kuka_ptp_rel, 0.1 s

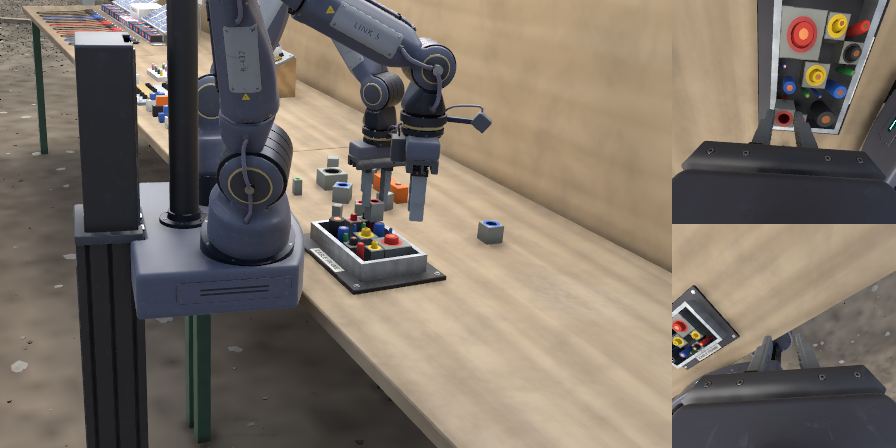R joints 17 -9 4 122 -21 63 13, 290 -322 1083, 0 0 -100, -30 -95 0, 33. L joints -19 33 3 119 -33 40 -30, 366 89 952, 0 0 -100, -99 -17 0, 28. Torso joints 575. Base. Camera -195 -1515 1534, 27 90 -35, 96 -27 5

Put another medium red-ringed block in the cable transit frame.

L: PTP_REL {A1 -0.07, A2 0.33, A3 -0.16, A4 0.11, A5 -0.23, A6 -0.42, A7 0.26}
L: GRIP(18.2)
